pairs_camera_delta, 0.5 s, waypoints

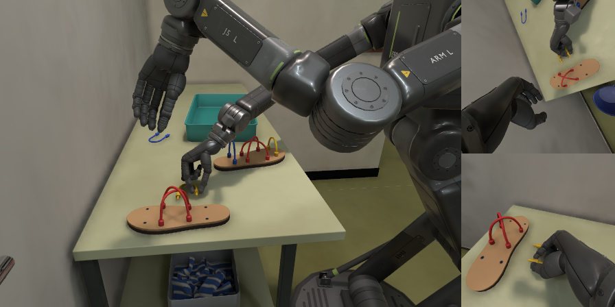R -93 94 812, 1 100 -8, -100 0 -3, 1, tips 15 34 125, 16 56 126, 6 44 73, -10 40 64, -21 39 58. L -131 -56 568, -19 98 -9, 43 0 -90, 27, tips 15 -26 124, 21 -68 125, 4 -68 125, -12 -69 122, -28 -71 109. Base. Camera 454, 1 -91 -42

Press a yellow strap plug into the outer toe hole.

R: position x=-3 y=-37 z=-15 rotation rx=+9.3 ry=-7.0 rz=+7.7 grip=-1 thumb thumb_x=+1 thumb_y=+7 thumb_z=-2 index index_x=+1 index_y=-7 index_z=-2 middle middle_x=+0 middle_y=+0 middle_z=-5 ring ring_x=+0 ring_y=+0 ring_z=-4 little little_x=+0 little_y=+1 little_z=-4 | L: position x=+0 y=-1 z=+1 grip=+1 thumb thumb_x=+0 thumb_y=+1 thumb_z=+0 index index_x=+0 index_y=+0 index_z=+0 middle middle_x=+0 middle_y=-1 middle_z=+0 ring ring_x=+0 ring_y=+0 ring_z=+0 little little_x=+0 little_y=+0 little_z=+0 | base forward=+0 left=+0 turn_left=+0.0
